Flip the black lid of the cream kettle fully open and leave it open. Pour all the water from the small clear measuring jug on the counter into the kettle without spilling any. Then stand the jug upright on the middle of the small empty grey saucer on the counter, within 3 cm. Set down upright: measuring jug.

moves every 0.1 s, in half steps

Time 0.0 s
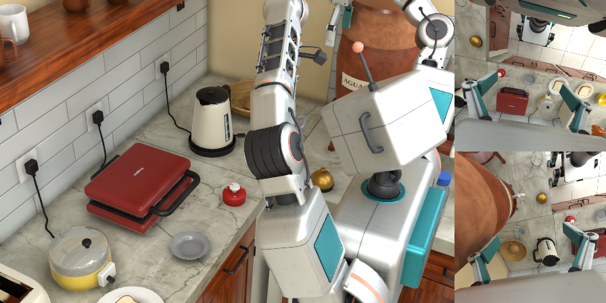C535 R594689675500600500454500411144e650664627 L538684549500600500454500411144e529657474

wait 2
R498502501500496500500
R497504503502490499500
R491508505502482499500
R488512508504474499500e496500501
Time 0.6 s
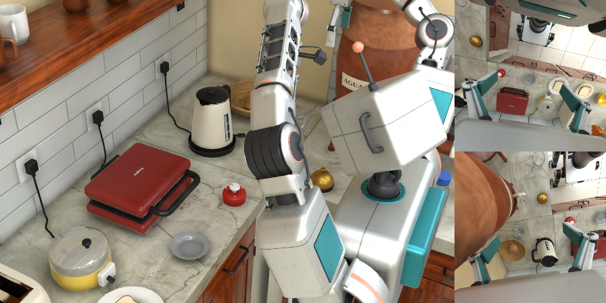C535 R594689676500600500457501410144e650664627 L538684549500600500454500411144e529657474

R484516510504468499500e496498499
R479518512506460500500e494498500
R473522514506452500500e494500502
R466526517507444502500e492500503
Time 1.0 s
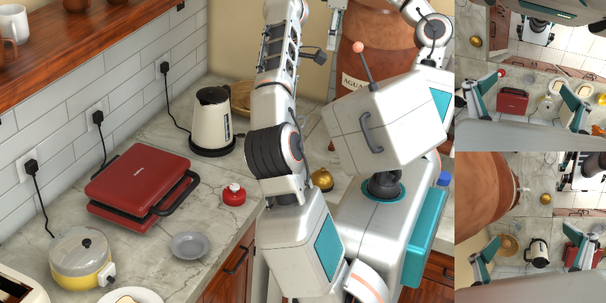C535 R590693678501600504479504402144e649664627 L538684549500600500454500411144e529657474

R459530517507438502500e491500503
R451532518510432503500e491502505
R442536517510426505500e491502505
R433538515512420509500e491502505
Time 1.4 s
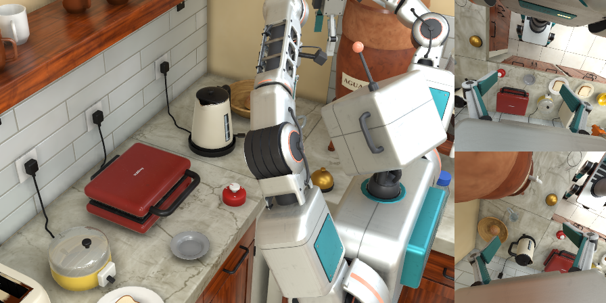C535 R583698680498600508517508402144e647664628 L538684549500600500454500411144e529657474

R424542513512416510500e491502505
R414544508515414512500e491502505
R404544505516410515500e489502506
R395544497518410519500e489504506
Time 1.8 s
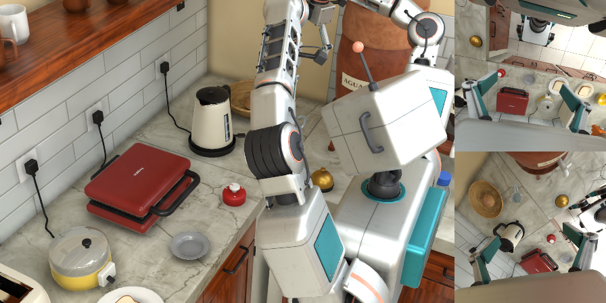C535 R569705682487599511561517423144e644664629 L538684549500600500454500411144e529657474

R389544493519410523500e490504508
R383542487522410526500e490504508
R379538482523412530500e490504508
R375536477527414533500e490504508
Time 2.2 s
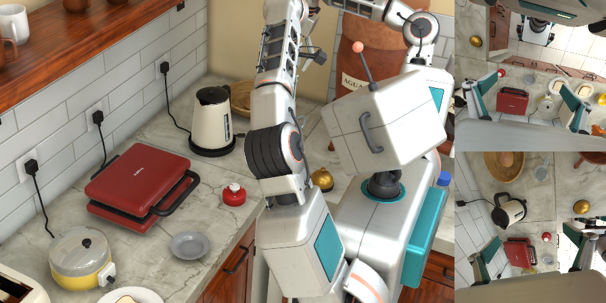C535 R550713680469595511588533466144e641664630 L538684549500600500454500411144e529657474

R376530474528420537500e491506510
R377526472531426540500e491506510
R382520472534432541500e491506510
R384514474536438542500e491506510
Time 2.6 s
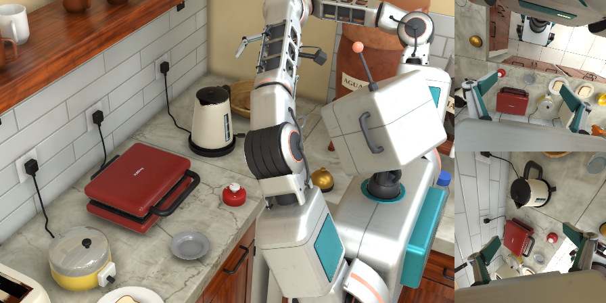C535 R529717676447585507585552513144e638665631 L538684549500600500454500411144e529657474

R392508477539446543500e491506510
R401506485541454543500e489506510
R412504491543464542500e490506508
R422502501544472539500e488506508
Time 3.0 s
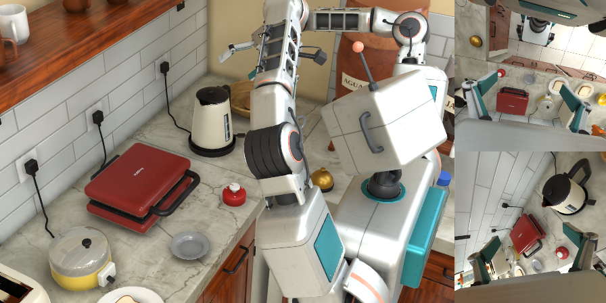C535 R512719673427568506562562548144e636665632 L538684549500600500454500411144e529657474

R432500507545480537500e488508508
R444500516548486532500e488508508
R456502524548492527500e488506508
R467506531548498521500e488506508
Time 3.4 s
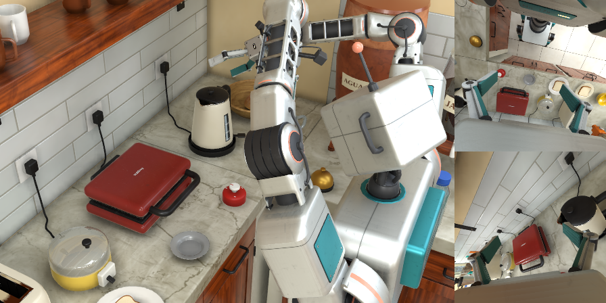C535 R502719674415551514545556570144e633666634 L538684549500600500454500411144e529657474

R479510535547504517500
R488514538545508512500
R497516539543512508500e488504507
R504518541541514502500e487502505
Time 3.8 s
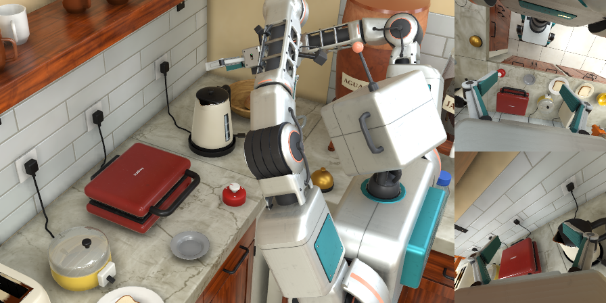C535 R499721680412540526543542580144e631667635 L538684549500600500454500411144e529657474

R510520541540516498500e489504504
R517522541537516495500e489504504
R520522537533516492500e489504504
R521522535529514492500e490502501
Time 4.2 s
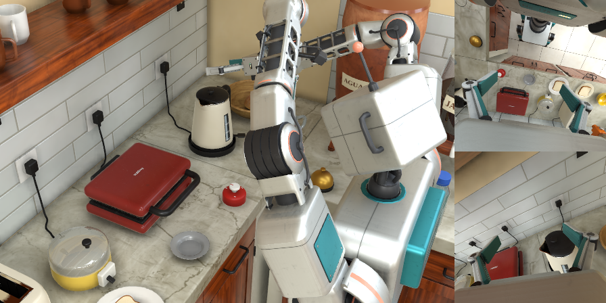C535 R501724687416532543551520584144e629668636 L538684549500600500454500411144e529657474

R522520530526514491500e490502501
R522518526522512490500e492502501
R518516521518510491500e494500500
R517512517514508493500e494500500
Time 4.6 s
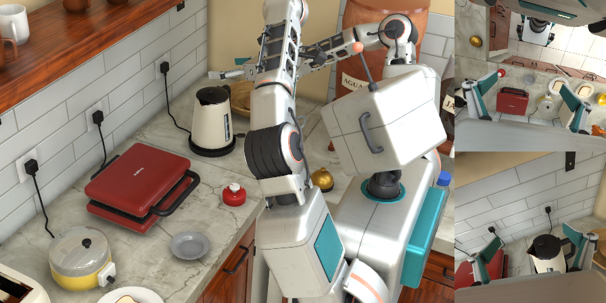C535 R504727692421530553557506582144e628668636 L538684549500600500454500411144e529657474

R513510512511506494500e494500500
R509508507507506495500e496500501
Re498500501
hold
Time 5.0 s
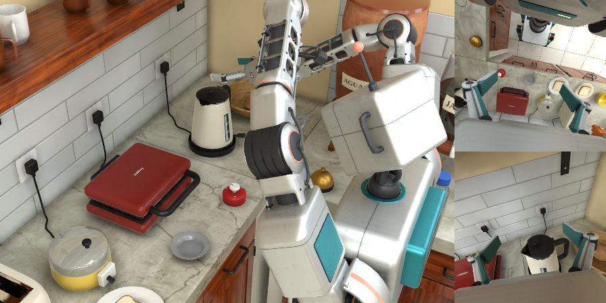C535 R506729693423529557560500580144e628668636 L538684549500600500454500411144e529657474

hold
hold
R498504501 L498504501
R498520501e493512498 L496516501e496514501
R497542503499500498500e489528498 L492536503499500498500e491532503
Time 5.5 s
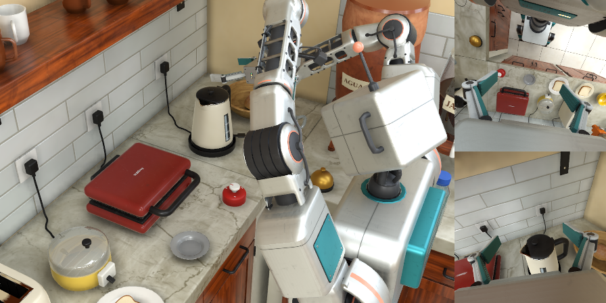C535 R506730694424529557560500580144e627669637 L537684549500600500454500411144e529657474

R495564504e485542499 L491556505e482550504
R495574504499500498500e487552505 L491568505499500496500e474558503
R496570501e489554506 L497568503499500498500e471558502
R500560500e496550506 L502560499e473556501
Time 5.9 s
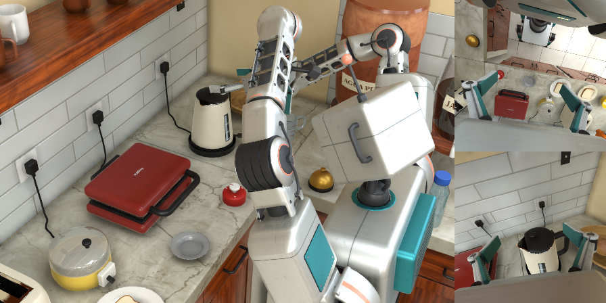C535 R505741694424531557560500580144e625677637 L536695550501600499454500411144e525666475

R504540499e503542497 L507544495501500502500e484548502
R505516496501500502500e509528488 L509524495e497534499
R505498496e510512488 L509508495501500502500
Re505502492 L509500495501500502500
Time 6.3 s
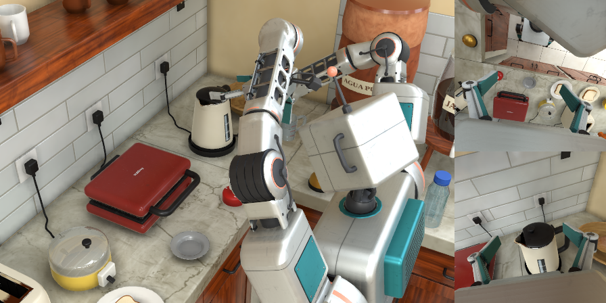C535 R506746694424530557560500580144e626682636 L537700549501600500454500411144e523672475

hold
R500504500500500500500 L500502500
hold
hold
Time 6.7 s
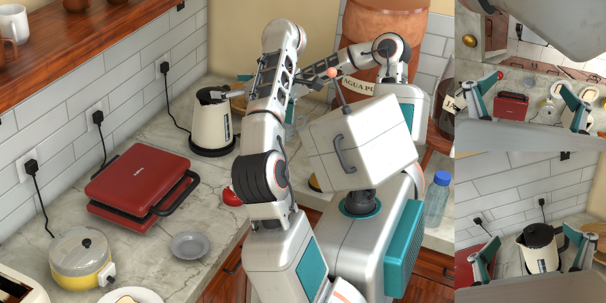C535 R506745694424530557560500580144e626682636 L538700549500600500454500411144e524672474

R490508508500500500460e493512515
R479518514500502500460e486526531
R465534525500504500460e475544549
R454542531503504501460e469558560
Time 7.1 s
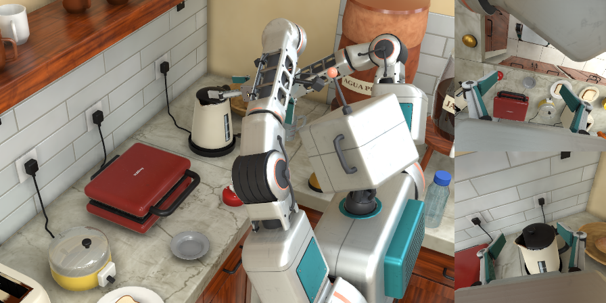C535 R503748695424530558561500580111e624686640 L538700548500600500454500411144e524672474

R453540534503504501460e467562561
R458536532503504501460e469560556
R463530528501504502460e475556547
R470526523501504502483e481550541
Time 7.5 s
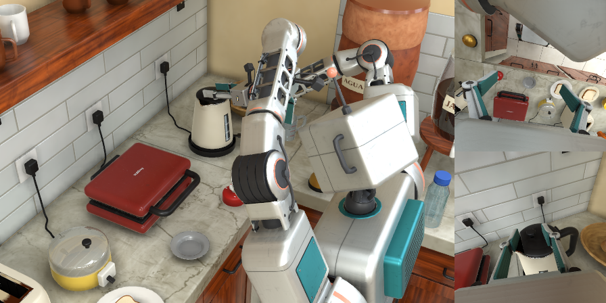C535 R496754701425529560563499578048e618695649 L538700548500600500454500411144e524672474

R480518516e489536527
Re495520515
hold
R500504500500500500475
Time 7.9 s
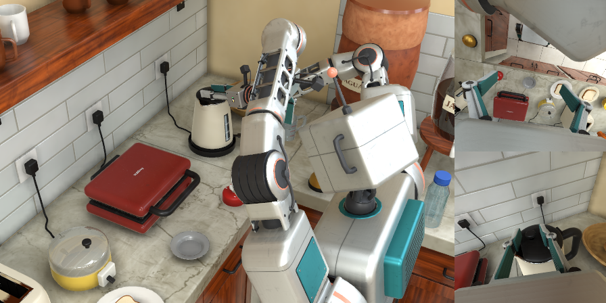C535 R494756703426528561564500577046e617699652 L538700548500600500454500411144e524672474

hold
hold
hold
hold
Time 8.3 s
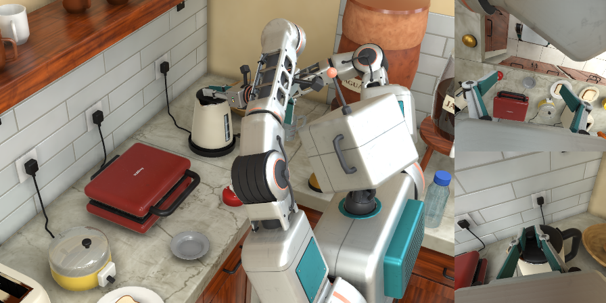C535 R494755703426527561564499577023e617700652 L538700548500600500454500411144e524672474

hold
hold
R500502500492500503500e508506505
R501496502488502507500e517514511
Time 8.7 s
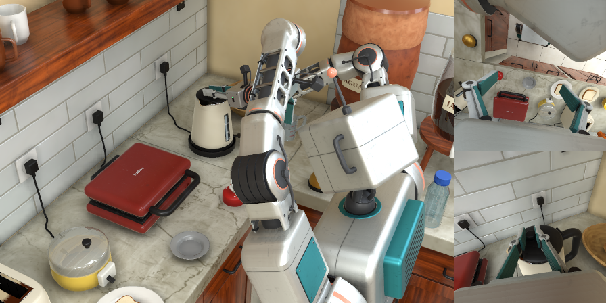C535 R494755703426527561564500577023e617700653 L538700548500600500454500411144e524672474

R504490505479502512500e528522518
R505482509472502516500e533520516
R507476514465502521500e536516512
R509472518461504522500e535512509
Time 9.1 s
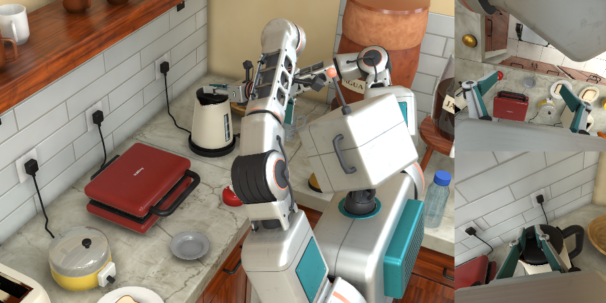C535 R494754704425530559564513576023e622703655 L537700548500600500454500411144e524672474

R509472520458504524500e534510507
R513472523456506526500e531506504
R513474525456506526500e527506503
R514478527458506526500
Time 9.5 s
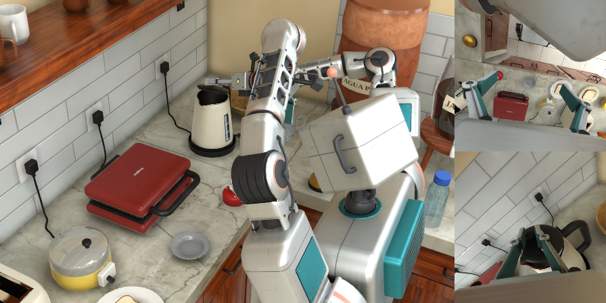C535 R496748707421532552561543566023e627704656 L538700548500600500454500411144e524672474

R515480529458506524500
R515484531458506524500
R516486533455506523500
R516490533455506523500
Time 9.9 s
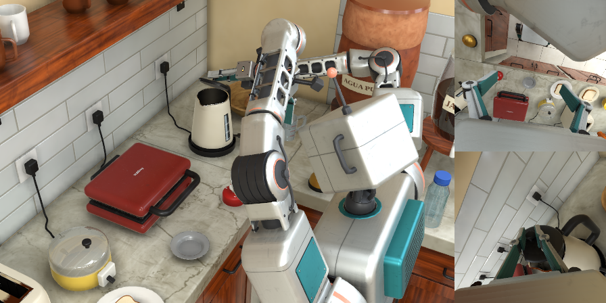C535 R498745711418533546555566551023e630704655 L538700548500600500454500411144e524672474

R517492534455506523500
R517496536457506522500
R517498536456508520500
R518500538458508519500
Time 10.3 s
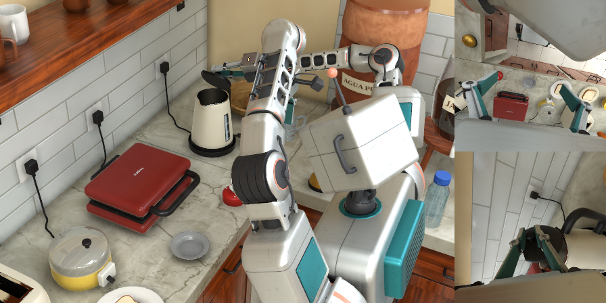C535 R500743715414533539546583530023e628699652 L538700548500600500454500411144e524672474

R515504537459508517500e457462469
R514506533461506516500e466480482
R513508529466504512500e476492494
R511510524470504511500e486502503
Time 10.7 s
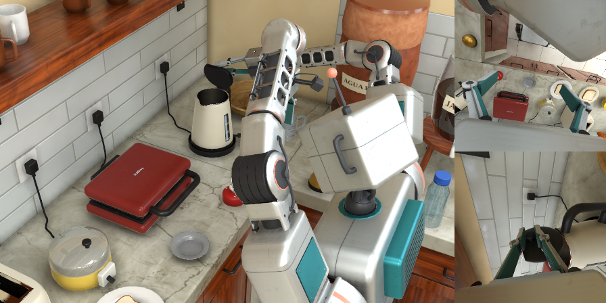C535 R503742721412532534537592509023e623694648 L538700548500600500454500411144e524673475

R507510521476504509500e493506505
R505510515481502507500e496510508
R503508509489502504500
hold
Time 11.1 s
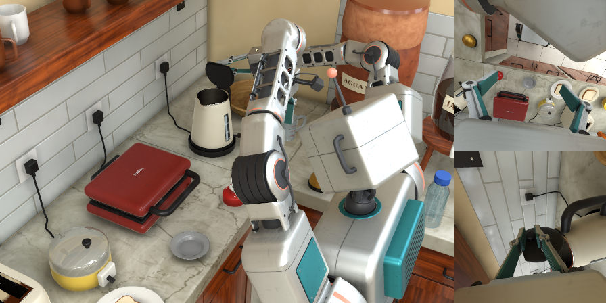C535 R504742723410531532532595498023e623696649 L538700548500600500454500411144e524672474

hold
R499508504499500498500
hold
hold
